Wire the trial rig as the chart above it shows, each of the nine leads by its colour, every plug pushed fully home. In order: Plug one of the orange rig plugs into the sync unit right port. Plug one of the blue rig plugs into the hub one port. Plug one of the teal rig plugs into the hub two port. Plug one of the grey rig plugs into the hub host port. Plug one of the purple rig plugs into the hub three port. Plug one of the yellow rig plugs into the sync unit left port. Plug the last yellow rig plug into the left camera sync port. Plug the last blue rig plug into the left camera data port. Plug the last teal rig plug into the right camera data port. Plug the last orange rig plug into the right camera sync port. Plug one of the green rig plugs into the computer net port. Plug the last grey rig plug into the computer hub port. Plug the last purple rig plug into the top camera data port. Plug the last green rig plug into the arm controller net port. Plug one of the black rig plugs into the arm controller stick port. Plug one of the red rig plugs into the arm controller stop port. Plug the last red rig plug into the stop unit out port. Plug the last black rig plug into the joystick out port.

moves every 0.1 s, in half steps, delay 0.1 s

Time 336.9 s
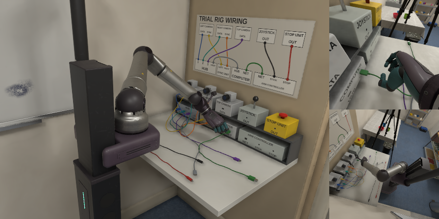C522 R582654565541587527555500416011t517528606i518566608m506544574r490540566l478539560e474556565

Re543460476
Re546460474
Re549460471
Re551462467
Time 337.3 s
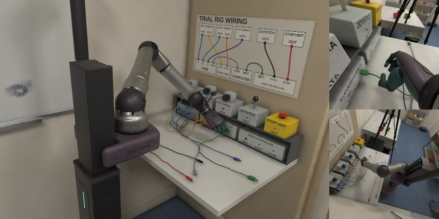C522 R582654565541587527555500416011t517528606i518566608m506544574r490540566l478539560e481550561

Re551464467
hold
hold
hold
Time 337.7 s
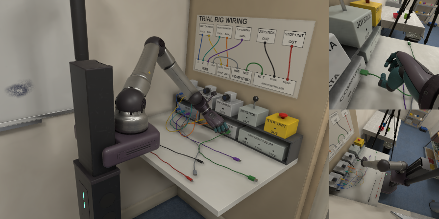C522 R582654565541587527555500416011t517528606i518566608m506544574r490540566l478539560e488544556

hold
hold
R484496477500516498500
R468492457502532498500t500494500i499506500e470502508
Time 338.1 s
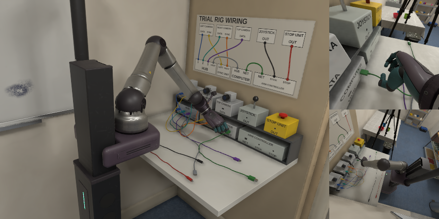C522 R582654565541587527555500416011t517528606i518566608m506544574r490540566l478539560e489543556

R454490442502544498500e455506513
R452490435500548500500e450512517
R452492435500550500500e454516517
R454492436500550500500e456520518
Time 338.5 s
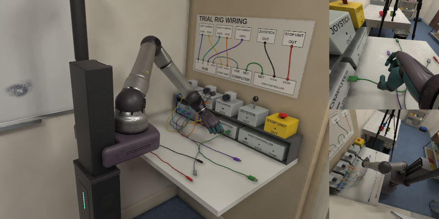C522 R575653557546587517534500406020t517523606i517572608m506544574r490540566l478539560e483544557

R453492438500550500500e458522518
R453492438500550500500e460526519
R454492436500550500500e466522516
R455492436500552500500e470526517
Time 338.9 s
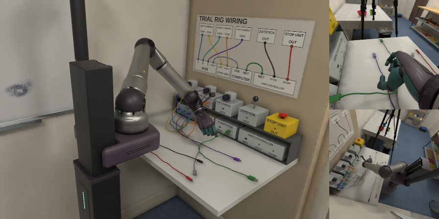C522 R568652546550587504507500400020t517522606i517572608m506544574r490540566l478539560e476547560

R455490436500550500500e477522514
R455492436500550500500e481524513
R455490438500550500500e486522511
R455492436500552500500e487530514
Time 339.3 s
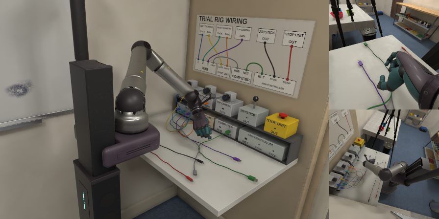C522 R561650536549586490480501402020t517522606i517572608m506544574r490540566l478539560e471550563

R455490436500552500500e491528513
R455492436500550500500e498522510
R457492437500550500500e500526510
R458492435500550500500e504526511
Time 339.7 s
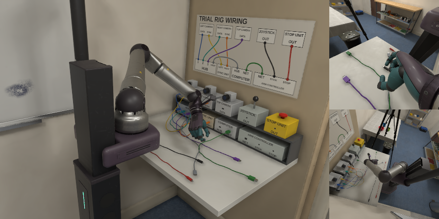C522 R553649526545586477454501411020t517522606i517572608m506544574r490540566l478539560e470554564

R458492435500550500500e504536513
R458490435500550500500e510532512
R458492435500550500500
R458492435500550500500e525524507
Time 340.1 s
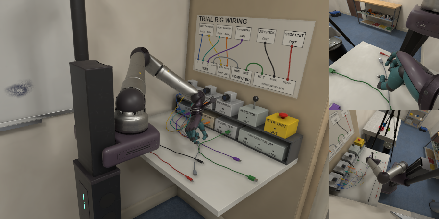C522 R546648515537586465431501427020t517522606i517572608m506544574r490540566l478539560e470559566

R458498435500552500500e527532509
R458508435498550500500
R461534439498548500500
R466560446500542500500
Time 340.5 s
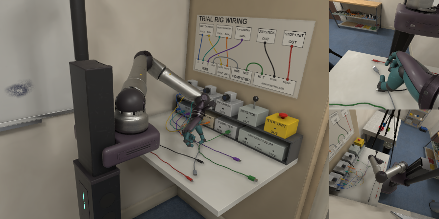C522 R539648505527586456414501449020t517522606i517572608m506544574r490540566l478539560e474563567

R477576461500530500500
R486578477
R494568489
R497554495
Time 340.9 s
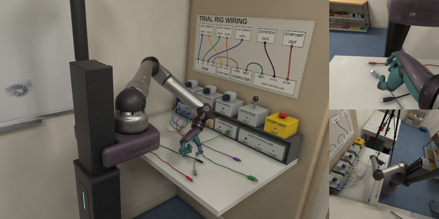C522 R535659499519585452407501463020t517522606i517572608m506544574r490540566l478539560e482570568

R499534496
R500518498
hold
hold
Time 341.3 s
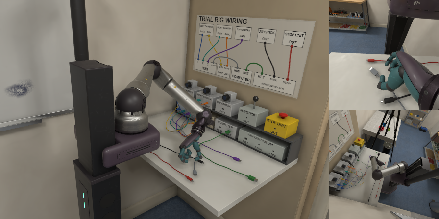C522 R535665499519586452407501464020t517522606i517572608m506544574r490540566l478539560e484574569

hold
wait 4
R505506485500506500500
R512514472500512500500
R518524461500516502500
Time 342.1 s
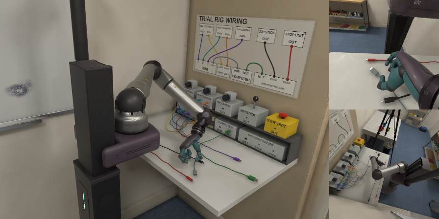C522 R535666498519586452406501465020t517522606i517572608m506544574r490540566l478539560e485575569

R521530457502516502500
R517532465502512500500
R511532476500508500500
R505528487
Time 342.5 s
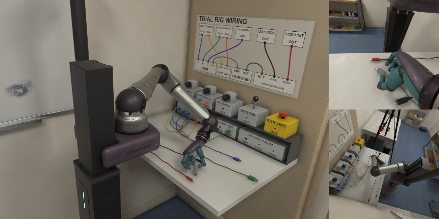C522 R538670493514586451404500473020t517522606i517572608m506544574r490540566l478539560e494579567

R501522494500502500500
R501516496
R500512498
hold
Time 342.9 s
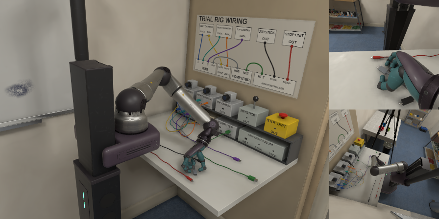C522 R539674492513586450403500474020t517522606i517572608m506544574r490540566l478539560e497582566

hold
R500504498
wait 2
Rt500505500i500495500
R500502498
hold
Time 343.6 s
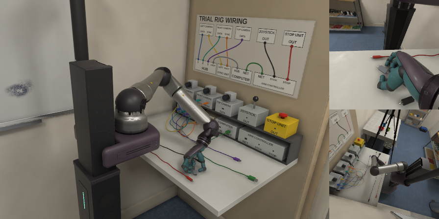C522 R539674492513586450403500474017t517524606i517569607m506544574r490540566l478539560e497582566

Ri501496501
Ri500496501
Rt499497501i500496501
Ri500495500
Ri501495500
Ri501495500
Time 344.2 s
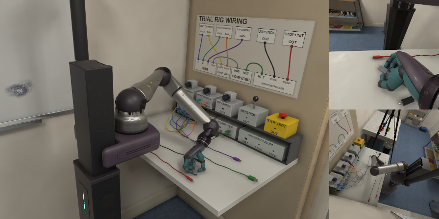C522 R539674492513586450403500474012t517526606i518563608m506544574r490540566l478539560e497582566

Ri500495500
Ri500495500
Ri500495500
Rt499500500i500499500
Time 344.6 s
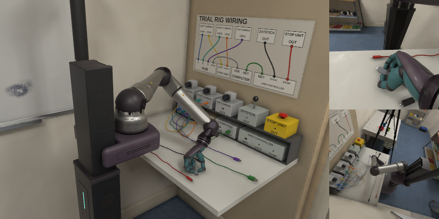C522 R539674492513586450403500474010t517525606i518557608m506544574r490540566l478539560e497582566

Rt500503499i501499498m500500499r500500499l500500499
Rt500506498i501497497m500500497r500500497l501500497
Rt500506498i501495497
Rt499503499i500496498m500500497r500500497l501501497
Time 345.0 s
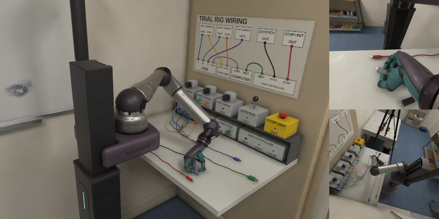C522 R539674492514586450403500474008t518527605i519556607m506544573r490540565l478539559e497582566

Rt500503499i501494497m500500497r500500497l501501497
Rt500504499i501493497m500500497r500500497
Rm500500497r500500497l500500498
Rm500500497r500500497l500500498
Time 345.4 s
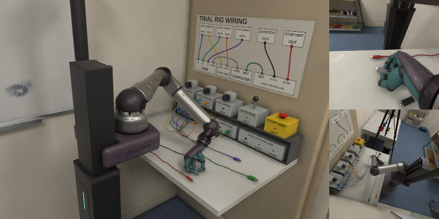C522 R539674492513586450403500474007t518529606i519557608m507544569r490540561l479540555e497582566

hold
Rm500500497r500501498l500501498
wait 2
Rm500501498r499501499l500501499
hold
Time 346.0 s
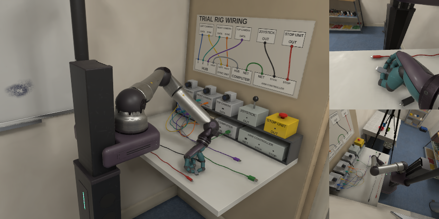C522 R539674492513586450403500474006t518530607i518557608m507544563r490541557l478541552e497582566

hold
R498492498t500509495i503487492m500500501r500502500
R498480500500498500500t501517490i504480486r500501500l500500501
R500462502500494500500t502520487i506477482r500501500
R503444507500490500500t501516490i505479485m500500499r500501499l500500499
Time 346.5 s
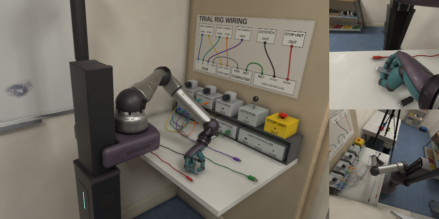C522 R539673492514586450404500473006t518531607i518558609m507545564r490542557l478542552e497581566

R504422509500488500500t501511493i504482488m500501498r500501498l500501498e460456506
R506404511500484500500t500506495i503486491
R515388517500476500500
R526386523500466500500t500507494i503485490
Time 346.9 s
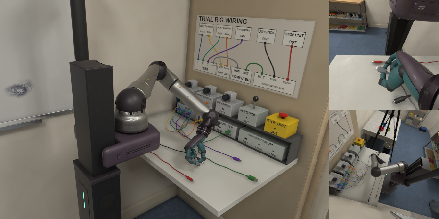C522 R540660494517586452406500467006t518531607i518558609m507546562r490543555l478543550e491575567

R539402528500458500500l501499501
R547424530500454500500t500510493i503483488m500499501
R555448531498452500500t501512492i503481486
R559464532498450498500t501514490i503479484
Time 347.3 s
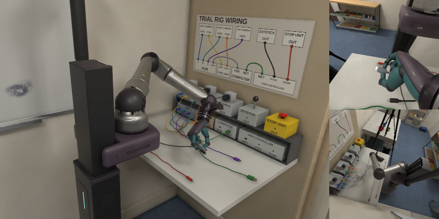C522 R546645499527586457416500447005t517531607i520558609m507545562r490543555l478542551e482565567

R559474532498448498500t501510493i503482488m500500499
R559480534500448500500t500506495i503486491l500501499
R554484537500448500500
R547486540500448500500
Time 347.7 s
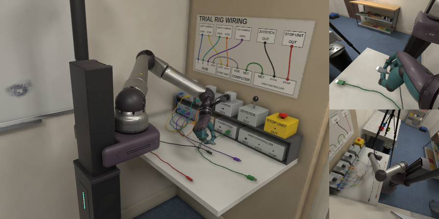C522 R556641504538586466434500425005t518531607i518558609m507545562r490543555l478542550e477562567

R540490547500448500500
R531492551500450498500
R523496558500450498500
R516498562500450498500m500500501l500499501
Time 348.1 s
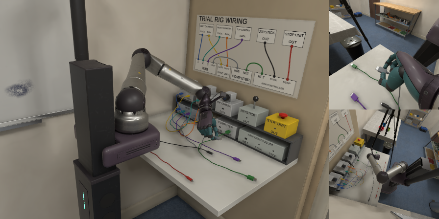C522 R563640513546586478457500410005t518531607i518558609m507545562r490543555l478543550e471560567

R511502569500448500500
R506502573500448500500
R504504574500448500500
R504504572500450500500
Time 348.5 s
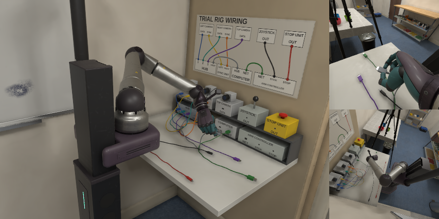C522 R565640524551586492484500401005t518531607i518558609m507545562r490543555l478542551e463558566

R504504572500450500500
R504504574500450500500
R503506578502448498500
R504510584502448498500
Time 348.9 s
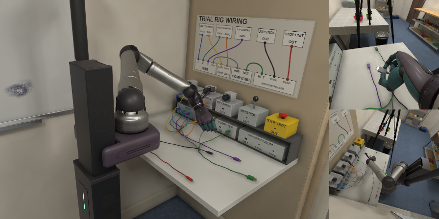C522 R566641537551586506511500401005t518531607i518558609m507545563r490543555l478542551e457556565

R502516592500448500500
R502522602500450500500
R502532615500452500500
R502540623500456500500
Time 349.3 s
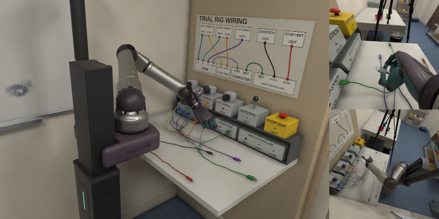C522 R566644553547586520539500408005t518531607i518558609m507545563r490543555l478542551e453555564

R508550626502460500500
R517558622502464500500t500507495i504484490
R532564608502472500500
R543564592500482500500t500510493i504482487
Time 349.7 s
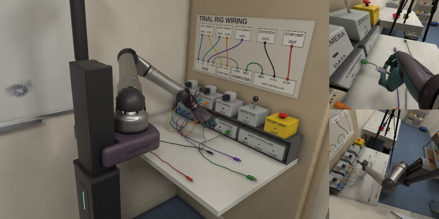C522 R568652573542586530558500418006t518531607i518558609m507545563r490543555l478542551e454561566

R545556570500490500500t500512492i504480486
R543546549t501515491i505478484
R534536533t500512492i504480486
R528526522502498498500i504481486
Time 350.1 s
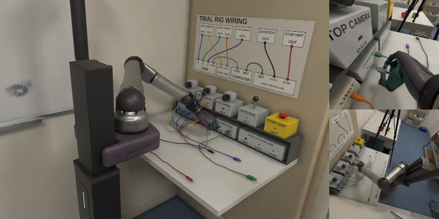C522 R575661585540586532563500422005t517531607i519558609m507545563r490543555l478542551e461570569

R518516514t500507495i503485490m500501499l501501499
Rt500506495l501500500
hold
Rm500499501
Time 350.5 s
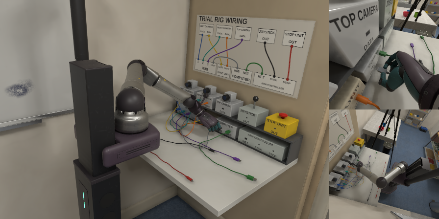C522 R578664587540586533563500422006t518531607i518558609m507546562r490543555l478542550e465575570

hold
hold
hold
hold
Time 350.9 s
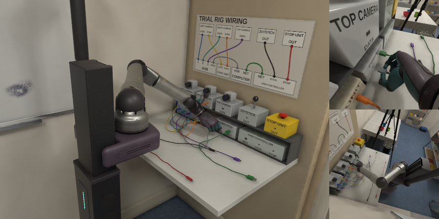C522 R578664587540585533563500422005t518531607i518558609m507545563r490543555l478542550e465575570

hold
R506498499498492502500
R514496503497484504500
R516496503497484504500
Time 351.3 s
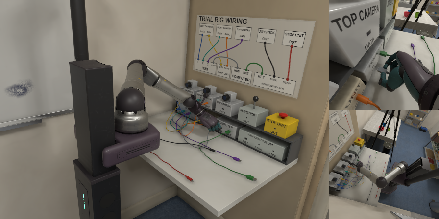C522 R578664588539586533564500424005t518531607i518558609m507545563r490543555l478542550e465575570

R513496505
R509498504
R507498505
R507498505
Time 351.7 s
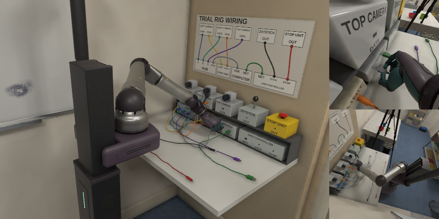C522 R580663589536587534569500428005t518531607i518558609m507545563r490543555l478542550e469572570

R506498503
R506498503
R506498503t500508494i504483488
R506498503t500511493i504481486
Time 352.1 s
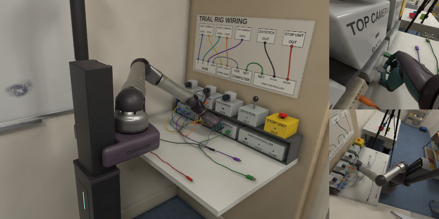C522 R581663589536587534569500428005t517531607i518558609m507545563r490543555l478542550e469573570

Rt501513491i505479484
Rt501515490i505477482
Rt501518489i505476480
Rt502519488i506475479
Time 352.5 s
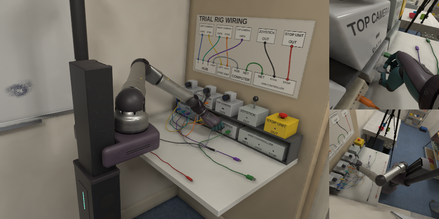C522 R581663589536587534569500427005t517531607i518558609m507545563r490543555l478542550e470573570

hold
hold
hold
hold
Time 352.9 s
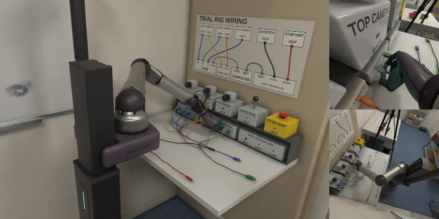C522 R581663589536587534569500427005t517531607i518558609m507545563r490543555l478542550e470573570

hold
R506498501500492500500
R508498502500486500500
R509498504500486500500
R507498505
R504498511502510500500
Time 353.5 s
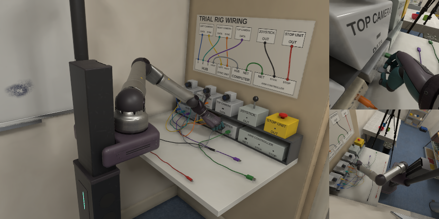C522 R582664589535587536572500431005t517531607i518558609m507545563r490543555l478542550e471572570

R501498515502524500500
R501498516502526500500
R503496515
R507496514500500500500
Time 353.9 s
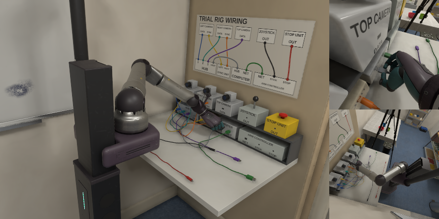C522 R582664590537587533566500425005t516532607i518559609m507545563r490543555l478542550e470574570

R510496512500488500500
R510496510500486498500
hold
hold
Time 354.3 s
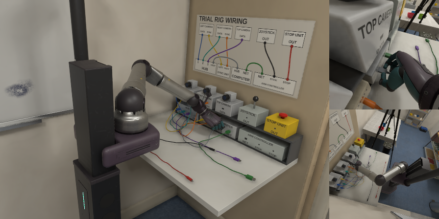C522 R583664591537587533567500426005t516531607i518559609m507545563r490543555l478542550e471574570

hold
R505498507502498500500
hold
hold
hold
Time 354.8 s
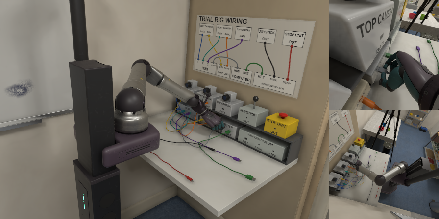C522 R582664591536587534568500427005t517531607i518558609m507545563r490543555l478542550e471574570

R507496507
R508496510
R510496510
hold
hold
Rt504520486i506476481
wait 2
R505498505
R502498500t503517491i504481487
R498498498t501506497i502493496
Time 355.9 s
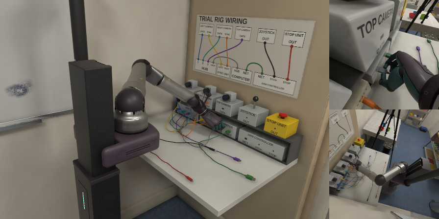C522 R583663591536587534569500427005t516531607i518559609m507545563r490543555l478542550e471574570

R497500493t500499500i500501500
Rt499496501i499503500
R497498493t500494501i499505500
Rt500494499i499508498m500499505r500498504l500499504
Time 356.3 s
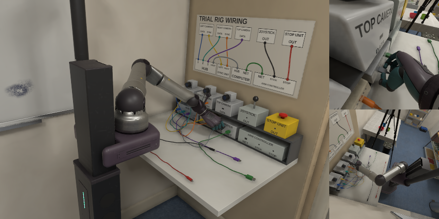C522 R582664591536587535569500428007t516530608i518560610m507545563r490543555l478542550e471574570

R497496495i499505498m500498507r500499503l500499503
R492488490t501502499i500502499m500499509r500498507l501498506
R487478485498498500500r500499503l500499503
R479464473496496499500m500501504r500497504
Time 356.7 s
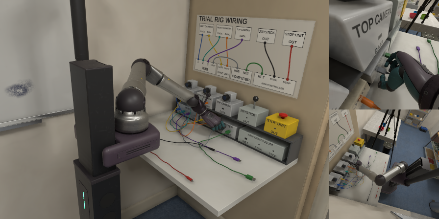C522 R582663590536587534569500428015t517525607i517566608m507543570r490542559l478540554e470573570

R475454462492492500500r500499503l500500502
R477450449484484499500m500500502r500499503
R483454442478478500500
R491468451482482500500r500500502l501500502
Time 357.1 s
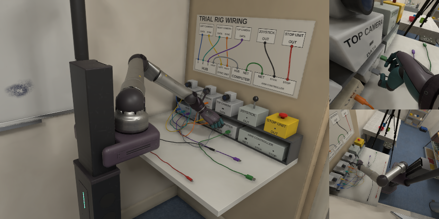C522 R578657585535588532572497430012t517528607i518566608m507544574r490539564l478540557e466566569

R496482471488488500500r500501501
Rr500501501
R499496496498498500500
hold
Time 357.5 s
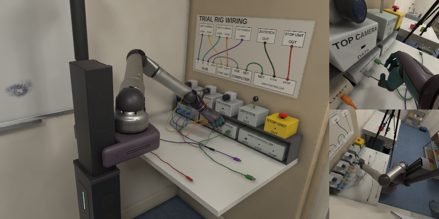C522 R577653579533590528577491437011t517528607i518566608m507543574r490540566l479540559e465561567

hold
hold
Re513486494
Re524472491
Re533462486
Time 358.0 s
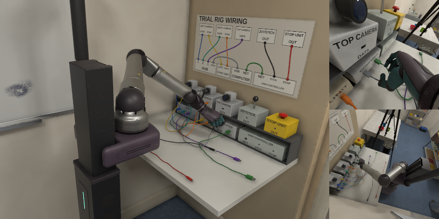C522 R577653579532591527578491437012t517528607i518566608m507543574r490540566l479540559e465561567

Re536462485
Re538462483
R500498498e540462481
Re543462480
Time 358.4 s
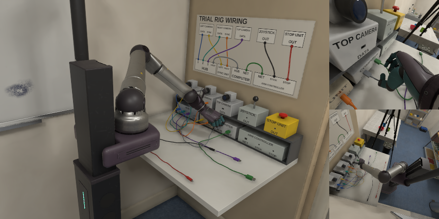C522 R577653579532591527577491437012t517528607i518566608m507543574r490540566l479540559e470555565

Re545462478
Re550462475
Re554462472
Re559462469
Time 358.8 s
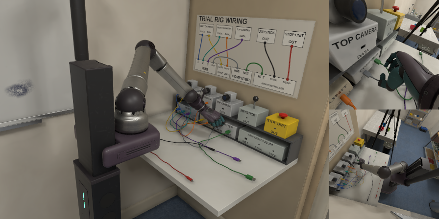C522 R577653579532591527577491437012t517528607i518566608m507543574r490540566l479540559e477549561

R500498498e564462466
Re569464461
Re567468460
hold
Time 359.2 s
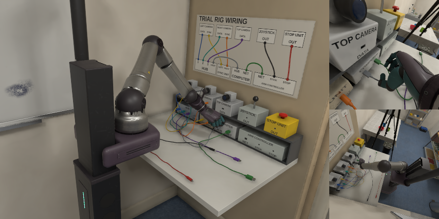C522 R577653579532591527577491437012t517528607i518566608m507543574r490540566l479540559e487542556

hold
hold
hold
hold
